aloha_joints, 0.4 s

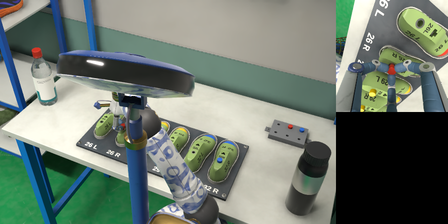R joints -89 34 -46 79 24 78 43, 316 434 86, -1 -1 -100, 100 0 -1, 14, tips 0 -16 132, 13 7 132, -13 7 132. Torso joints 506. Base. Camera -655 -212 1156, 69 32 -65, 42 -91 1
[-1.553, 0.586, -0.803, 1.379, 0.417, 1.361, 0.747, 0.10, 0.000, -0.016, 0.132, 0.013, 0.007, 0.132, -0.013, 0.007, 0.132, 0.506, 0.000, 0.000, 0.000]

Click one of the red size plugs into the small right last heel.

[-1.570, 0.599, -0.827, 1.403, 0.438, 1.338, 0.730, 0.00, 0.000, -0.012, 0.130, 0.008, 0.005, 0.128, -0.008, 0.004, 0.129, 0.506, 0.000, 0.000, 0.000]
